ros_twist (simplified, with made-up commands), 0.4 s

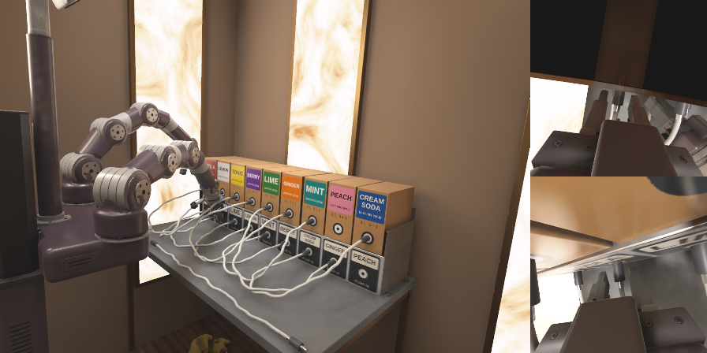R 621 209 62, 49 42 -76, 0 -88 -48, 34. L 625 321 177, 41 0 -91, 0 -100 0, 34. Base. Camera -201 -951 488, 69 71 -16, 72 -69 5

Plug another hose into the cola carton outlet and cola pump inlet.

right_twist: {linear: {x: -0.094, y: -0.055, z: 0.106}, angular: {x: -0.37, y: 0.05, z: 0.01}}
right_gripper: {position: 0.034}
left_twist: {linear: {x: -0.075, y: -0.002, z: 0.079}, angular: {x: 0.00, y: -0.01, z: 0.06}}
left_gripper: {position: 0.034}
cmd_vel: {linear: {x: -0.001, y: 0.000}, angular: {z: 0.001}}
